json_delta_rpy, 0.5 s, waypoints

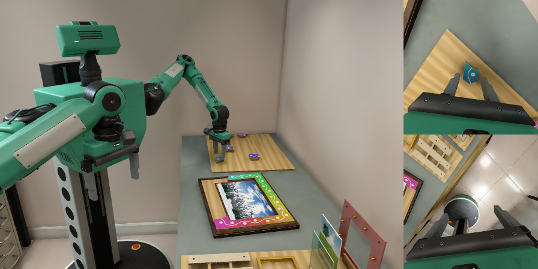R 448 -224 293, 0 -1 -100, 0 -100 1, 110. L 256 523 49, 0 0 -100, -95 32 0, 51. Base. Camera 981 -581 638, -57 75 -35, 80 60 -1

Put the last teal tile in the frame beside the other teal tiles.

{"right": {"position": {"x": -0.4, "y": -0.3, "z": 0.1}, "rotation": {"roll": 0.1, "pitch": 0.0, "yaw": 0.0}}, "left": {"position": {"x": -1.4, "y": -0.8, "z": -22.0}, "rotation": {"roll": 0.0, "pitch": 0.1, "yaw": -0.6}}, "base": {"forward": 0.0, "left": -0.1, "turn_left": 0.0}}
